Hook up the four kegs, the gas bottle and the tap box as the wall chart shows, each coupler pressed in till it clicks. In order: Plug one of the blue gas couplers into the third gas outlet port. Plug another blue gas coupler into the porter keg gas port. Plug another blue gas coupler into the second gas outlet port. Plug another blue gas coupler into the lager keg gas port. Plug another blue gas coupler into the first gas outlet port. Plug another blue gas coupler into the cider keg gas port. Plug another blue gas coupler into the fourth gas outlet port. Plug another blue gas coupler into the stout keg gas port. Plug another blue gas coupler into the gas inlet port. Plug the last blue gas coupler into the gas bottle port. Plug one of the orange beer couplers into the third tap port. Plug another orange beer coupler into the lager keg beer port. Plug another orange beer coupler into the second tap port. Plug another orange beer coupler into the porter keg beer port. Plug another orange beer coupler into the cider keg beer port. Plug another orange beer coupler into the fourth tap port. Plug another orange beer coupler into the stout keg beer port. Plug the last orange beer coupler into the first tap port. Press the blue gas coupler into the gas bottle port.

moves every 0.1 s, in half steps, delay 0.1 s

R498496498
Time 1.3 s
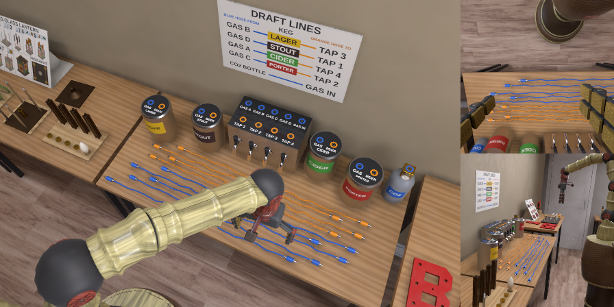C558 R507754341500600499409500541132e422655289

B503496500
B511487500
B521475500
B529465500
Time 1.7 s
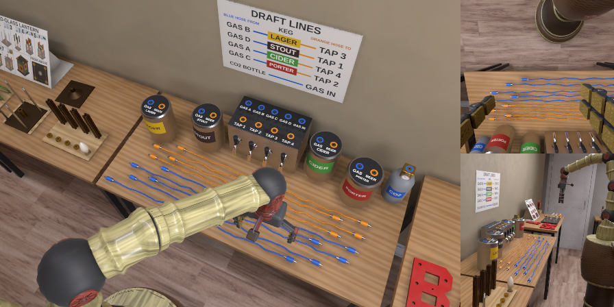C558 R510754342500600500409500541132e425655290

B533460500
R504500499 B532461500
B527468500
B519478500
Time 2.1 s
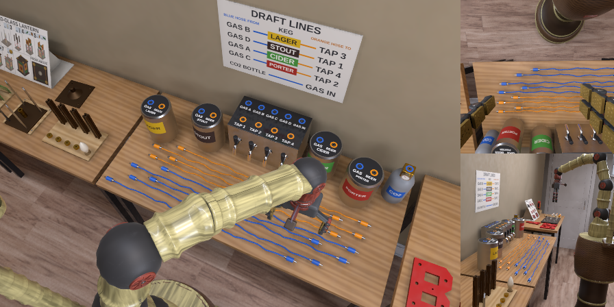C558 R533755349499600499409499541132e445655295

hold
hold
hold
hold
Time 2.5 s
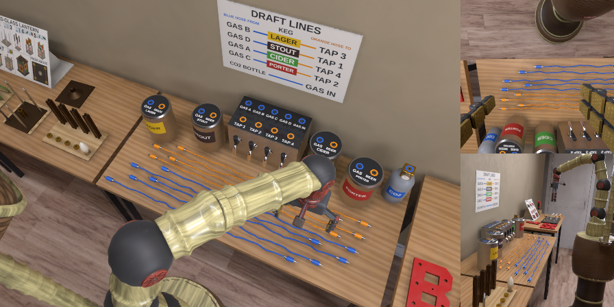C558 R535754349500600499409500541132e450654296

hold
R478508516500498500460
R441514531500498500460
R407522546500496498460
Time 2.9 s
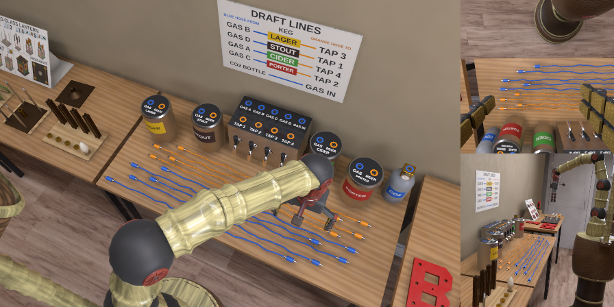C558 R533756352499600499408500540132e451655297

R392528558502494498500
R387534565504490501500
R386538567504488503460
R386538567504488503460
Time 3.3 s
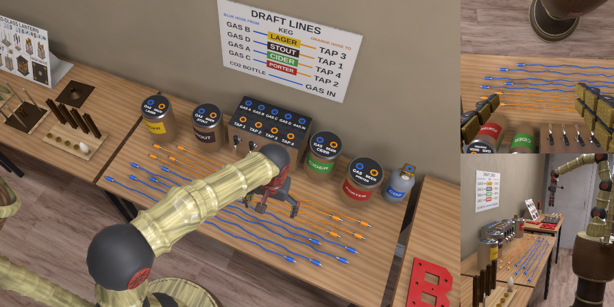C558 R508764366501600499406501534113e442654295

R384540566504486503460
R382540566504484503460
R382540566505482503460
R382540566505480503460
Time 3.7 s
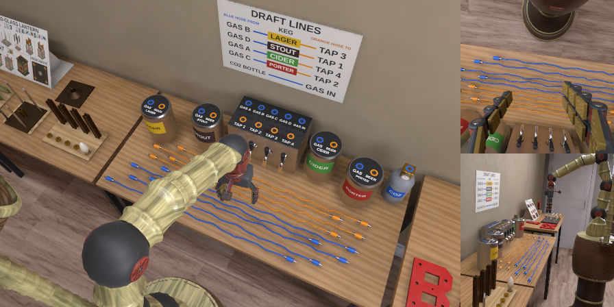C558 R487772378502600500403502526081e441655296

R384540566505478503460
R386542567505478503464
R386544567505476503500
R384544566505472503500
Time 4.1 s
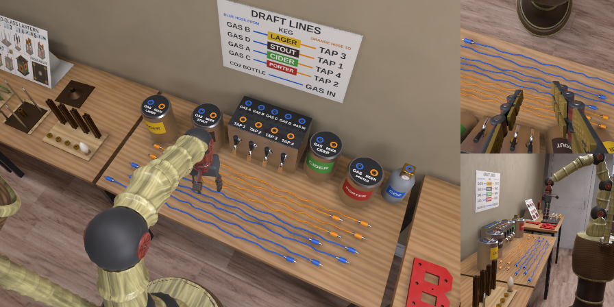C558 R463781393501600502401501510045e440656304

R385544564505470503500
R387546565507468504500
R387546565507468504500
R389548565507466504500
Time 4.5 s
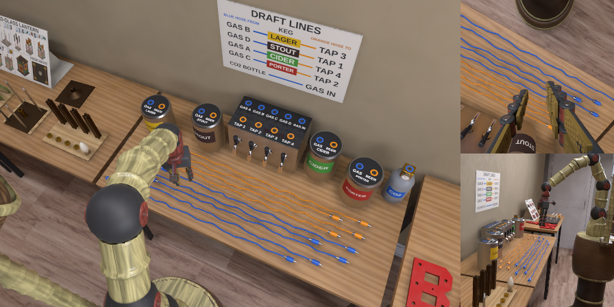C558 R439791407501600505401501488031e437660317

R389550563507462506500
R389552563507460506500
R389552563507458506500
R389556563507456506500
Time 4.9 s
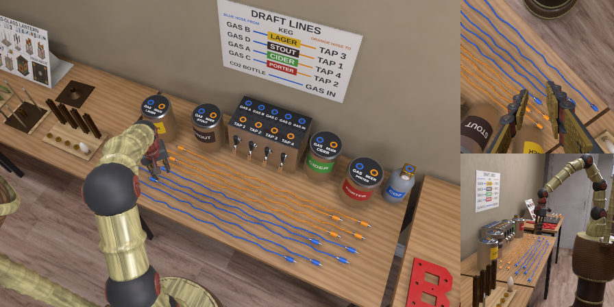C558 R415802421497600508407500462031e429666332

R391558563507454506500
R393562562507452506500
R396564560507452506500
R401572557507452507500
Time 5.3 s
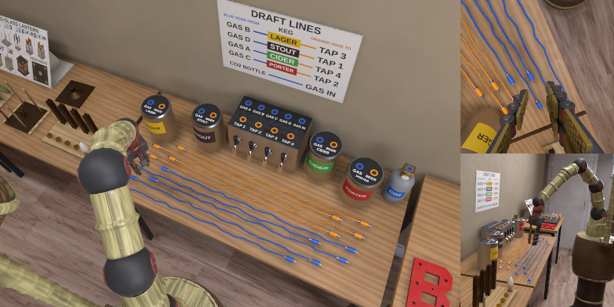C558 R392815434492599509425500434031e419677348

R403576556507452507500
R417584548507458507500
R430584541505466507500
R456576524503480505500
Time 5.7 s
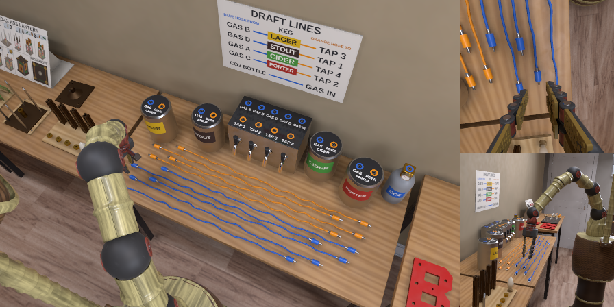C558 R373833445485599508449499414031e409692363

R477558512504492503500
R493532503
hold
hold
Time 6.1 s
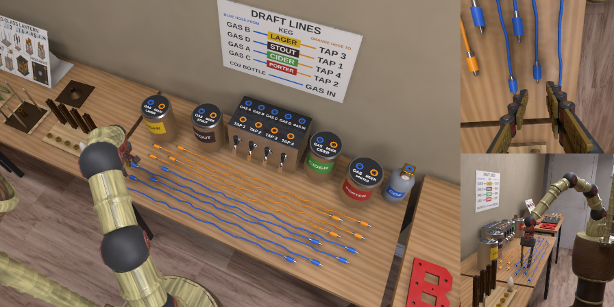C558 R368843448484598508455500411031e405703370

hold
hold
hold
R502494498
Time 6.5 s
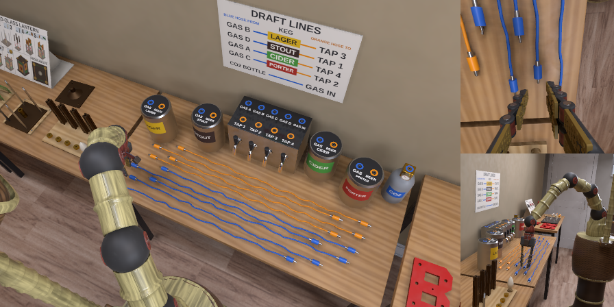C558 R368844448483598508455500411031e405703370

hold
R503494496
hold
hold
hold
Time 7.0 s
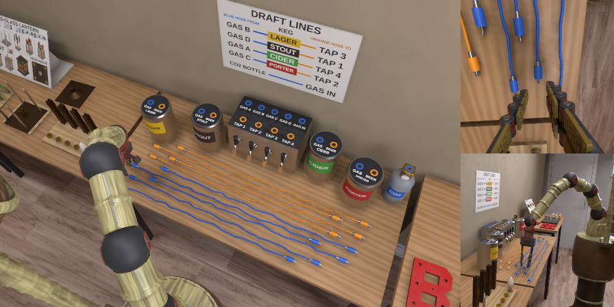C558 R368843448483598508455500411031e405703370

R512514490
R524534480502502500500
R529548477
R526546481
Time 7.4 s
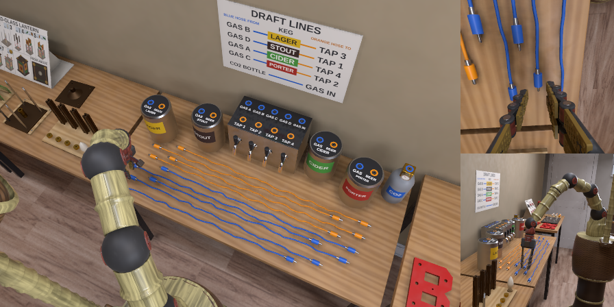C558 R372850446483598509454500411031e406705371

R519538486
R515532489
R509518494
R505508495
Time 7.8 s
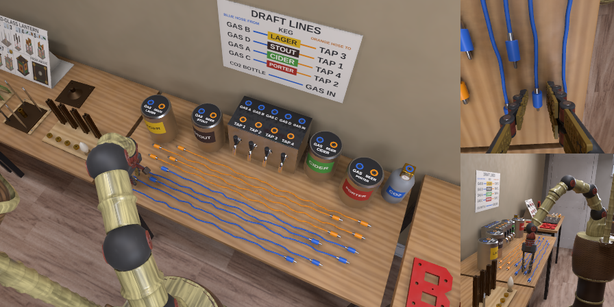C558 R375857444483598509454500411031e407708373

R503500496
hold
R503500496500500500469
hold
hold
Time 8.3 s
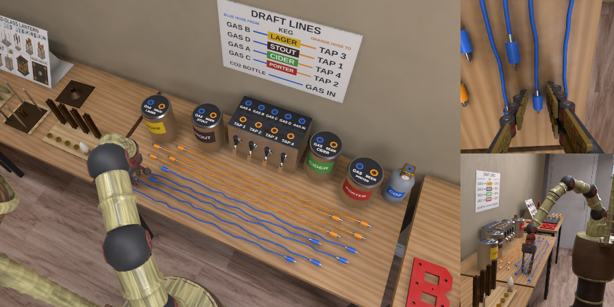C558 R375857444483598509454500411031e407709373

hold
hold
hold
hold
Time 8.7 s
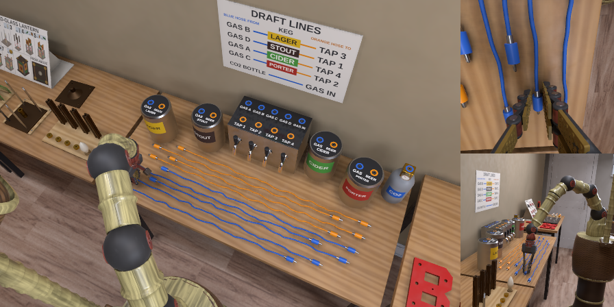C558 R375858443483598509454500411018e407709373

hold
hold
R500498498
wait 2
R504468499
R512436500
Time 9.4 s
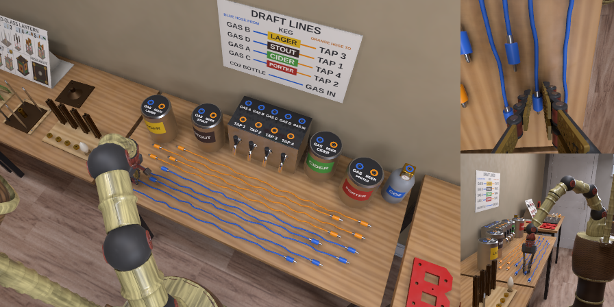C558 R375857443483598509454500411017e408708372

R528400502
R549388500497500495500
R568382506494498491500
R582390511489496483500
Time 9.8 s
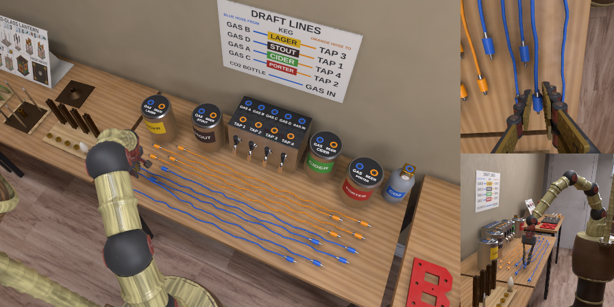C558 R381841444484598509454501411017e412697367

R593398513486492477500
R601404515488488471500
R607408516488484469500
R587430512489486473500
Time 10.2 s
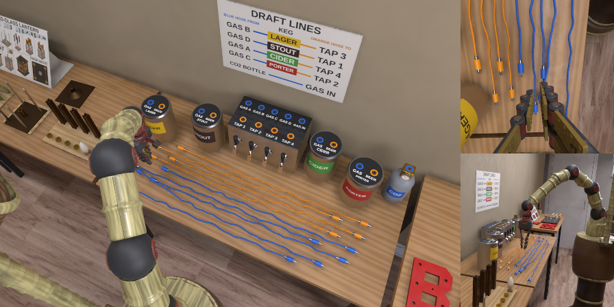C558 R399820447497600501459500409006e419688363

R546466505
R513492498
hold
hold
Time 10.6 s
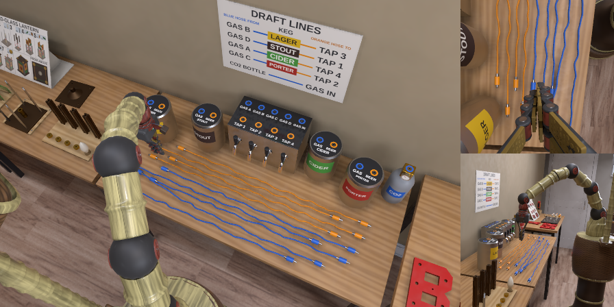C558 R411811449509600497465500406000e421687363

hold
R475510501502502502532
R446526505501502504500
R418544510502506509500
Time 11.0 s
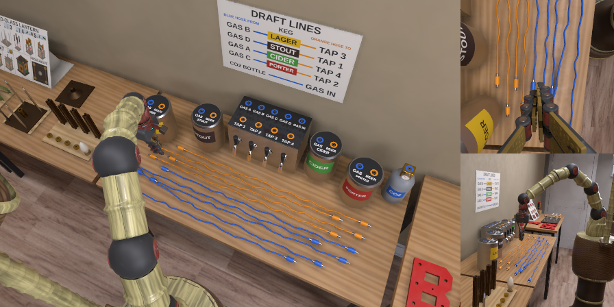C558 R409812449508600497464500407000e420687363

R403556515505510513500
R397570516510514520500
R399578514513518525500
R416584511515518528500
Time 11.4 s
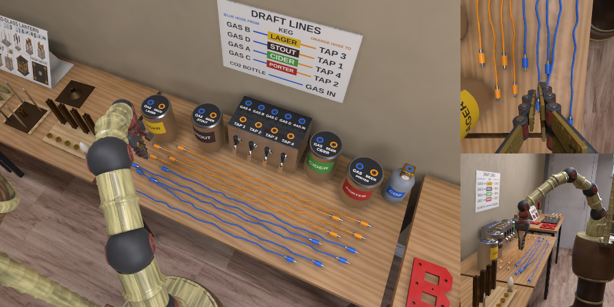C558 R390824453500600500458500409008e413695368

R435586507515518526500
R462576505511512517500
R482558500
R494530499503502505500
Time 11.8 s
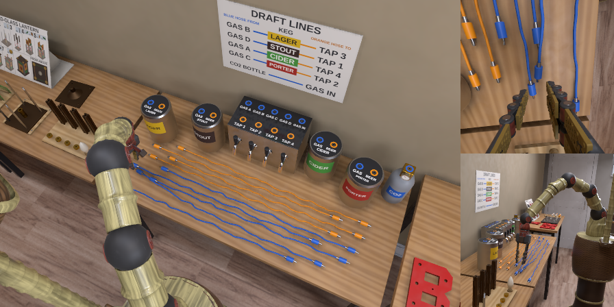C558 R375842455485599509448500415032e408705373

hold
hold
hold
hold
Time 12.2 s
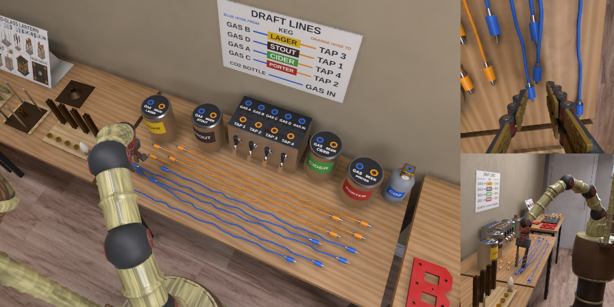C558 R374846455484598510447500415032e408707374

hold
R508506491494504491500
R515514485488510481500
R520522484488510481500
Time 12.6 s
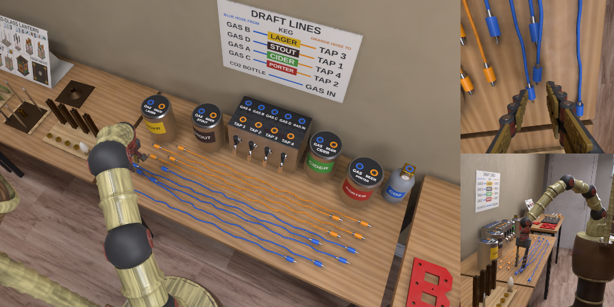C558 R375847455486599509446500416032e408708374

R522524484489508483500
R522522482492506488500
R517518485497504493500
R513518486
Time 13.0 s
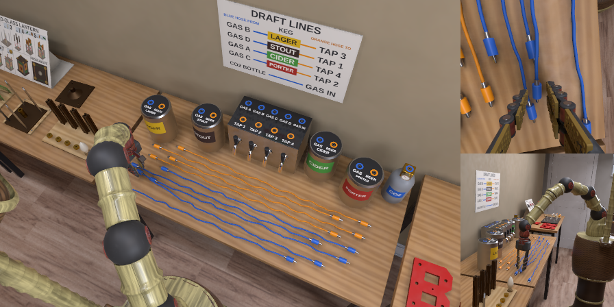C558 R379853452498600501441500419032e405712377

R510516490
R507510493
R505504497
R503500496
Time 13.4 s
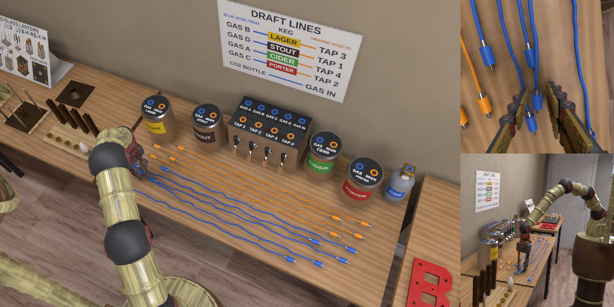C558 R381856450499600501441500420032e405714377

R501498496
R501498496500500500468
hold
hold
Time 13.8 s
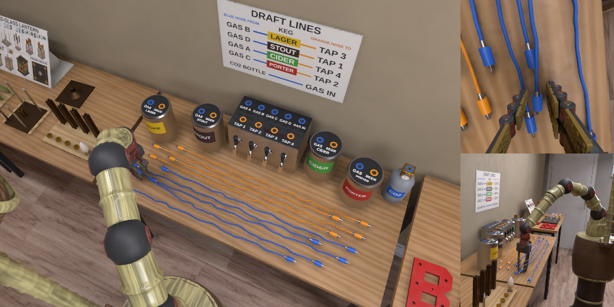C558 R381857450499600501441500419032e405714377

hold
hold
hold
hold
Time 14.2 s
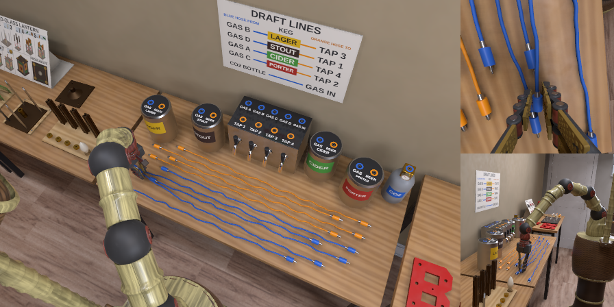C558 R381857450499600501441500420017e405714377

hold
R500496498
hold
hold
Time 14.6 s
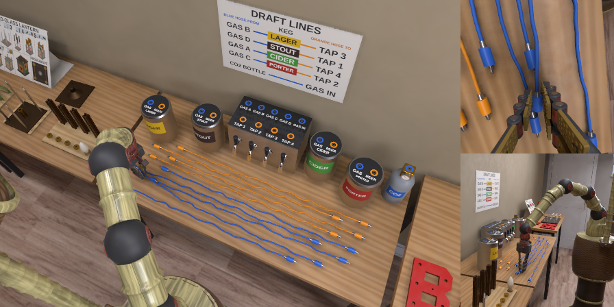C558 R381857450499600501441500420016e405714377

hold
hold
R499496496
hold
